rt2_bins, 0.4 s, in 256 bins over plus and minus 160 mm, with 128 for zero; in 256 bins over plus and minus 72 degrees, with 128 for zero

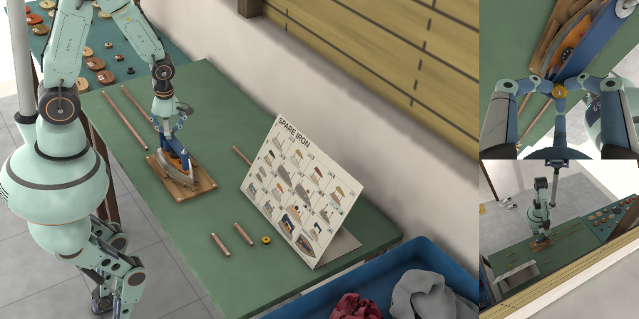R 281 -73 125, 0 0 -100, -100 -3 0, 21, tips 0 -18 132, 18 7 132, -14 11 132. Base. Camera -293 -1497 1246, 40 67 -63, 86 -51 0

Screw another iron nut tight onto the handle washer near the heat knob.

0 128 128 128 128 128 172 206 128 126 128 129 129 128 125 129 128 128 128 128
